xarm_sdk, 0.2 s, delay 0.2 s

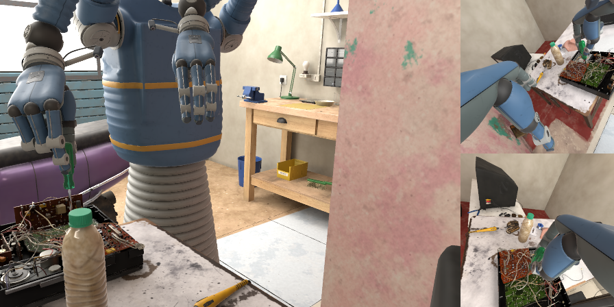R 505 -576 234, 16 12 -98, 80 -59 5, 6, tips 26 54 197, 30 100 199, 11 71 102, -18 61 94. L 483 -237 318, 0 0 -100, -86 50 1, 154, tips 26 17 196, 37 -167 198, 7 -168 200, -22 -169 194. Camera 1344 -842 464, -72 64 -25, 66 75 2
right.set_servo_cartesian([505.3, -575.8, 233.6, 176.8, -11.2, 54.2])
right.set_gripper_position(31)
right.move_thumb(25.8, 53.7, 196.8)
right.move_index(29.7, 99.5, 199.3)
right.move_middle(11.2, 71.0, 101.7)
right.move_ring(-18.2, 60.9, 94.4)
left.set_servo_cartesian([482.6, -236.6, 317.6, 179.7, 0.0, -120.2])
left.set_gripper_position(850)
left.move_thumb(26.4, 17.3, 196.4)
left.move_index(37.1, -167.1, 198.5)
left.move_middle(7.1, -167.7, 199.6)
left.move_ring(-22.1, -168.5, 193.7)

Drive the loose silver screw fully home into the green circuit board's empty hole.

right.set_servo_cartesian([502.7, -574.8, 239.4, 176.7, -10.3, 56.5])
right.set_gripper_position(2)
right.move_thumb(28.0, 63.1, 194.5)
right.move_index(30.8, 89.5, 196.6)
right.move_middle(11.2, 71.1, 101.6)
right.move_ring(-18.2, 60.8, 94.5)
left.set_servo_cartesian([482.8, -236.3, 317.7, 179.9, -0.1, -120.2])
